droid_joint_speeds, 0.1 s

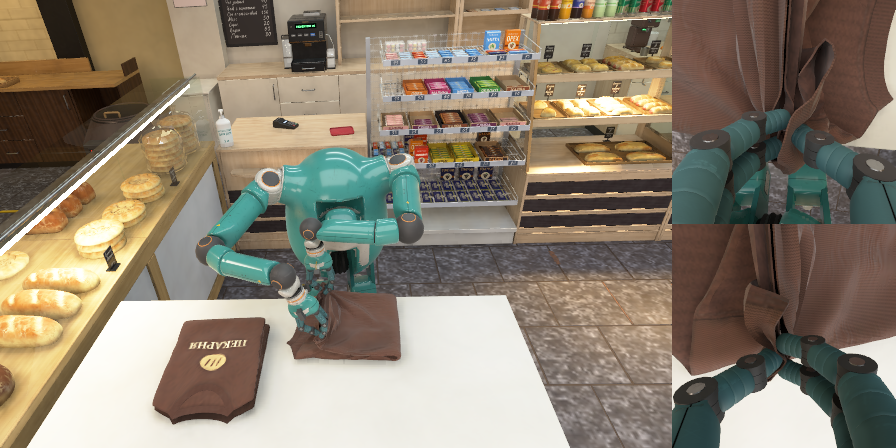R joints 67 52 -53 96 88 -78 -27, 487 -120 927, 4 36 -93, 17 92 36, 0, tips 0 -10 144, 12 2 146, -12 2 146. L joints 92 13 -75 103 -98 97 8, 293 -88 926, 7 10 -99, -17 -98 -11, 0, tips 0 12 145, 12 -3 146, -12 -3 146. Torso joints 486. Base. Camera 1441 -141 1910, -84 8 -54, 13 99 -5

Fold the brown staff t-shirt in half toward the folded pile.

[-0.18, 0.09, 0.03, -0.02, 0.03, 0.10, -0.20, 1.00, 0.000, 0.000, 0.000, 0.000, 0.000, 0.000, 0.000, 0.000, 0.000, 0.04, -0.33, -0.14, -0.40, 0.00, 0.05, -0.06, 1.00, 0.000, 0.000, 0.000, 0.000, 0.000, 0.000, 0.000, 0.000, 0.000, 0.000, 0.000, 0.000, 0.00]
